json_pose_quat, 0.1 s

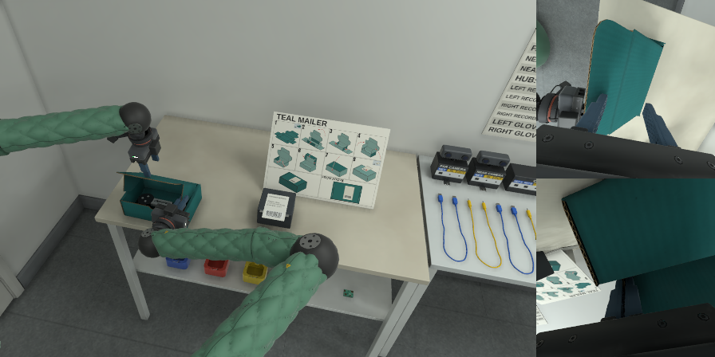R 823 -42 905, 99 -6 -9, 7 100 7, 2. L 827 56 1028, 16 1 -99, 99 1 16, 56. Base. Camera -27 -479 1891, 71 13 -69, 22 -97 5
{"right": {"position": [0.823, -0.042, 0.905], "rotation": [0.675, 0.048, 0.736, 0.004], "gripper": 0.002}, "left": {"position": [0.827, 0.056, 1.028], "rotation": [0.057, 0.702, 0.708, 0.060], "gripper": 0.056}, "base": [0.000, 0.000, 0.000]}

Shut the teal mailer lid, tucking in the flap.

{"right": {"position": [0.822, -0.040, 0.906], "rotation": [0.673, 0.050, 0.738, 0.005], "gripper": 0.000}, "left": {"position": [0.806, 0.059, 1.000], "rotation": [0.062, 0.700, 0.709, 0.062]}, "base": [0.000, 0.000, -0.002]}
